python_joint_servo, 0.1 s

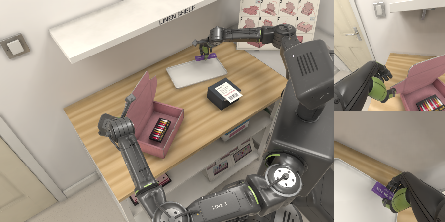R joints 77 71 -83 88 50 -72 73, 524 -520 850, 0 0 -100, 65 -76 0, 24, tips 16 27 124, 21 67 126, 4 67 125, -12 66 121, -27 63 109. L joints 93 47 -80 86 84 -56 53, 614 163 1017, 2 -50 -87, -100 -3 -1, 28, tips 15 -26 124, 21 -69 125, 4 -69 125, -13 -69 121, -27 -70 109. Torso joints 341. Base. Camera 139 643 1846, 31 -56 -77, -90 -43 -6
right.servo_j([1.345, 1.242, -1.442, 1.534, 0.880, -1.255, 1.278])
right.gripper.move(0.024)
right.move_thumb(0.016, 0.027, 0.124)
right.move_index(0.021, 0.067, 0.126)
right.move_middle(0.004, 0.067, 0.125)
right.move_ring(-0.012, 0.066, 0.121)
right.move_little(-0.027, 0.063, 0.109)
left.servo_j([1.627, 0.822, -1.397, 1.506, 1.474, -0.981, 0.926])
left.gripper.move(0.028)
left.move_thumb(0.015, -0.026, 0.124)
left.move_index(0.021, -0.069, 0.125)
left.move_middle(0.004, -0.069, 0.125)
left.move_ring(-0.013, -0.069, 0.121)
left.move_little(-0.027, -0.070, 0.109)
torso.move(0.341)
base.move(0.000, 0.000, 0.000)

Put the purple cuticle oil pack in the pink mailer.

right.servo_j([1.374, 1.214, -1.434, 1.646, 0.873, -1.334, 1.313])
right.gripper.move(0.010)
right.move_thumb(0.017, 0.048, 0.117)
right.move_index(0.021, 0.053, 0.122)
right.move_middle(0.004, 0.061, 0.123)
right.move_ring(-0.012, 0.062, 0.121)
right.move_little(-0.027, 0.062, 0.109)
left.servo_j([1.626, 0.822, -1.398, 1.505, 1.474, -0.980, 0.926])
left.move_middle(0.004, -0.068, 0.125)
left.move_little(-0.028, -0.071, 0.109)
